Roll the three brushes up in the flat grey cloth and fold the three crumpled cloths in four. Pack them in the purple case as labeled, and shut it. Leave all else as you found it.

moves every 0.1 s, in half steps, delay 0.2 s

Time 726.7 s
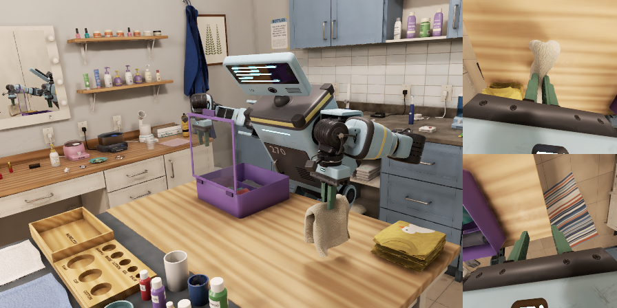C516 R462613690500600500439500580045e471583762 L565615495497600499453500588010e635583524

L473494570498494499500
L473498570498494499500
L472500572498496499500
L471500571500496500500
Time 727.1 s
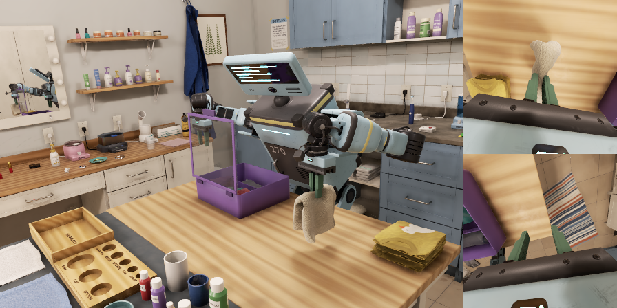C516 R462612690500600500439500580045e471583762 L560613508498600497450502586010e634582523

L472500569500494500500
L471500571498494499500
Re500502500 L471500571498494499500e466488491
L471500571498494499500e462484491
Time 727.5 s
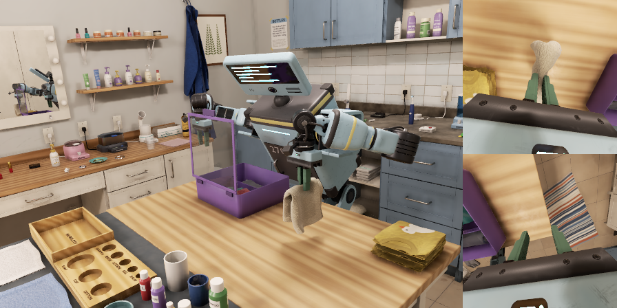C516 R462612690500600500439500580045e471583762 L554613524499600496446503584010e629582522

L472500569497494500500
L472500569499494502500
L469502570500494500500
L467502568498496499500
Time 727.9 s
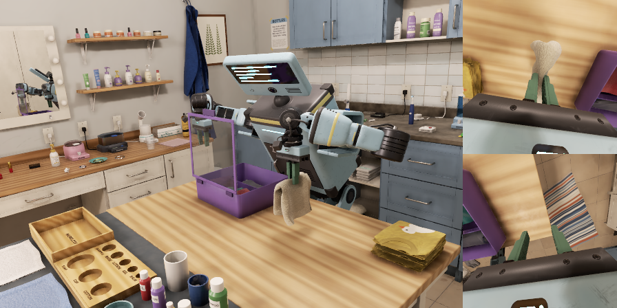C516 R462612690500600500439500580045e471583762 L548613539499600494443505582010e620579520

L466504567497496498500
L464504566497496498500e427482499
L463504565497498498500e421482504
L461504563496500499500e419480510
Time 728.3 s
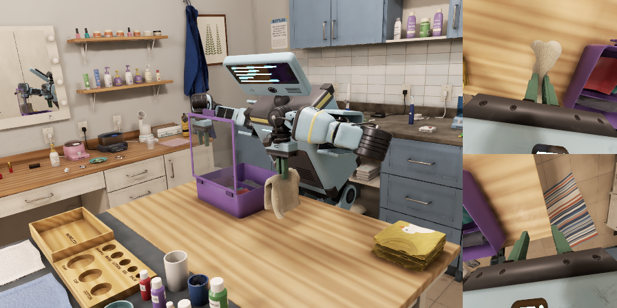C516 R462612690500600500439500580045e471583762 L540614554501600492440507580010e606577518

L458506564496498499500e417466519
L461506561495498496500e423462521
L469504550e437470522
L477504536498500499500e455488516
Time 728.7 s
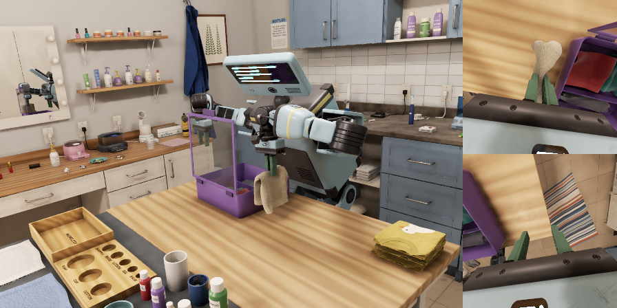C516 R462612690500600500440500580045e471583762 L532615568502599489439510579010e589572521

L488502519
hold
hold
hold
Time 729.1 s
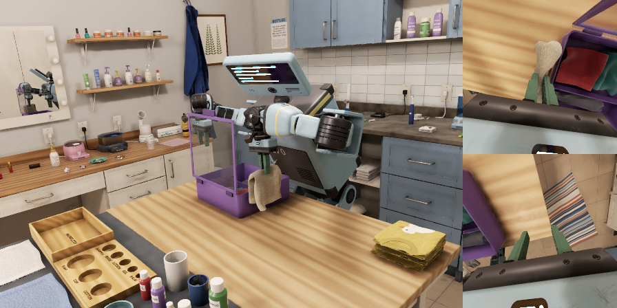C516 R462613690500600500439500580045e471583762 L528616574503599487439512579010e578568524

hold
hold
hold
L500500500498498499500
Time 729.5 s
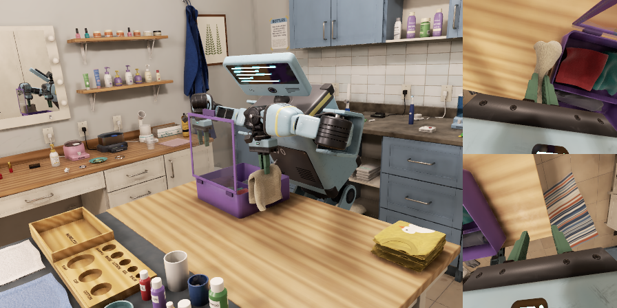C516 R462612690500600500439500580045e471583762 L528616574503599488439512579010e578568524

hold
hold
hold
hold
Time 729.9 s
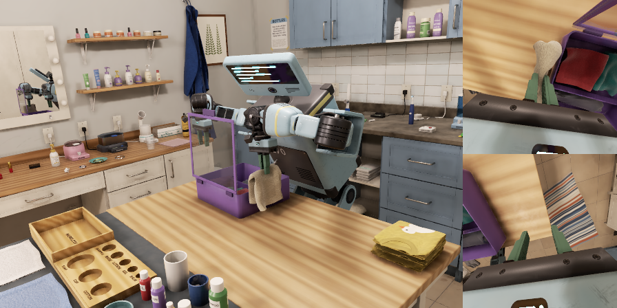C516 R462612690500600500439500580045e471583762 L528616574504599487439512578010e578568525

hold
hold
hold
hold
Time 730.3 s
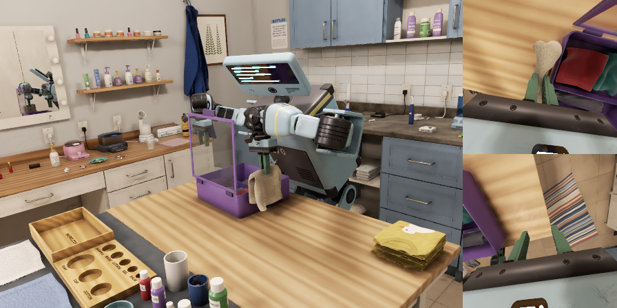C516 R462612690500600500439500580045e471583762 L528616574504599487439512578010e578568525

hold
hold
hold
hold
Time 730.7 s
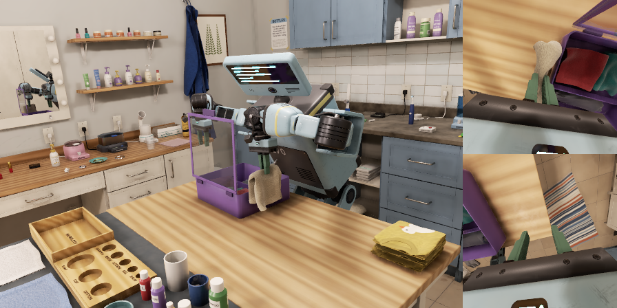C516 R462612690500600500439500580045e471583762 L528616574504599487439512578010e578568525

hold
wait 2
L498502503498500499500
L492504507496500499500
L487508513494500498500
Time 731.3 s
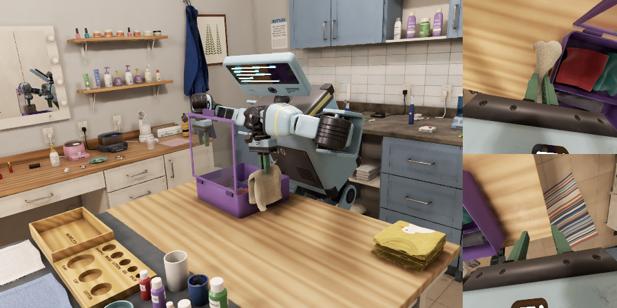C516 R462612690500600500439500580045e471583762 L528616574504599487439512578010e578568525

L485510519492500497500
L484512521491500495500e461482521
L485512519491500495500e466470524
L484510518492500497500e468472526
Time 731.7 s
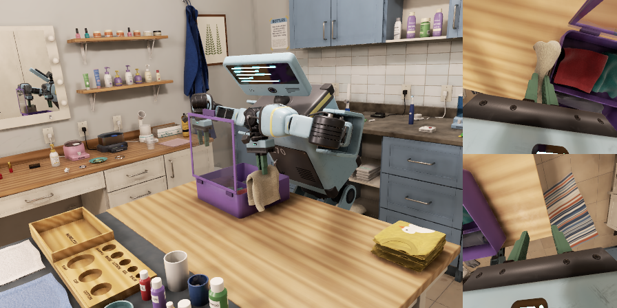C516 R462612690500600500439500580045e471583762 L526617577505598483439516578010e572567527

L485510519492500497500
L485510519492500497500
L485514519491502498500
L484514518491502498500
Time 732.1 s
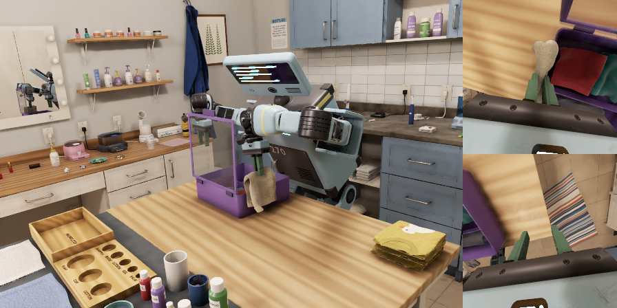C516 R462612690500600500439500580045e471583762 L522620581508597477440523577010e565562532

L485514519491502498500
L485514519492500497500
L487516517494500498500e471490528
L487518517495500496500e476474532
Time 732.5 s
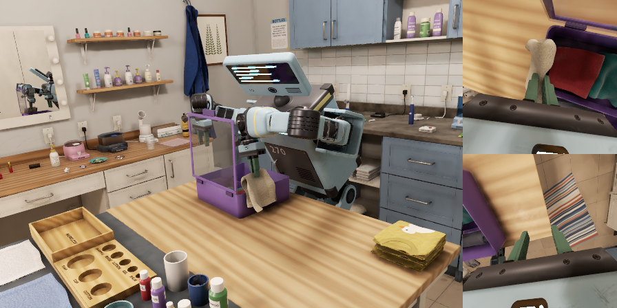C516 R462612690500600500439500580045e471583762 L519623586509595471441529576010e555563538

L488518516495500496500
L488518516495500496500
L489520514497500498500
L487522513497500498500
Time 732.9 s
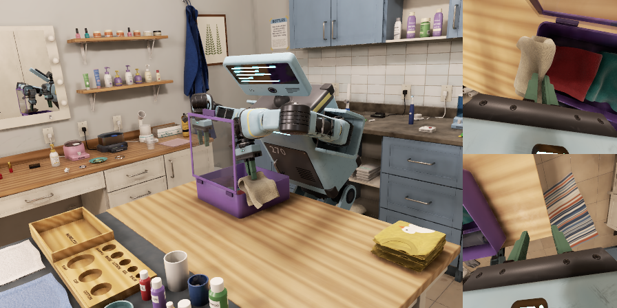C516 R462612690500600500439500580045e471583762 L516626589512594467442533574010e551559543

L487522513497500498500
L489524511495500496500
L491522511
L493518509497502498500
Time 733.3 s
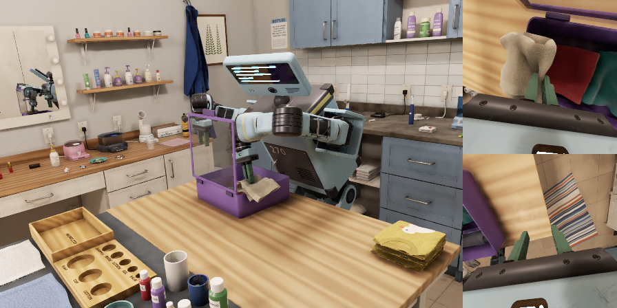C516 R462612690500600500439500580045e471583762 L514631592514593465442536573010e546562547

L494514508
L496508505498500499500
hold
hold
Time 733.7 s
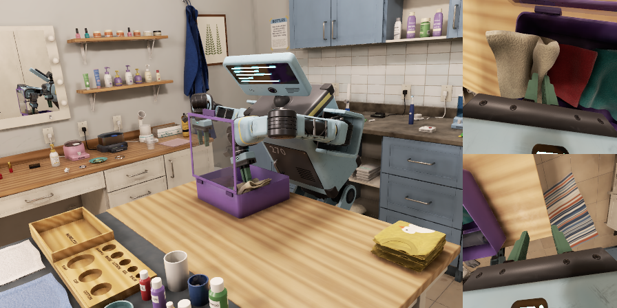C516 R462612690500600500439500580045e471583762 L512635594515592463444539573010e542564550

hold
hold
hold
hold
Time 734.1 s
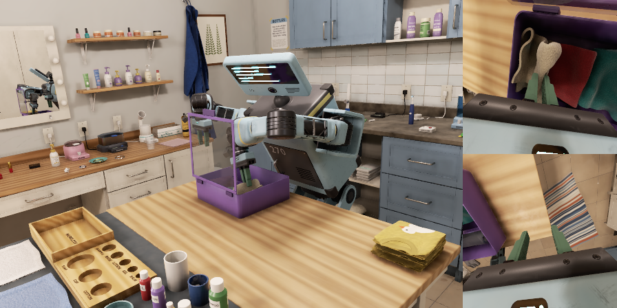C516 R462612690500600500439500580045e471583762 L512636594515591463443539573010e542565551

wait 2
L498500503
L494502508
L489504514498500499500
L487504517
L484504518498500499500
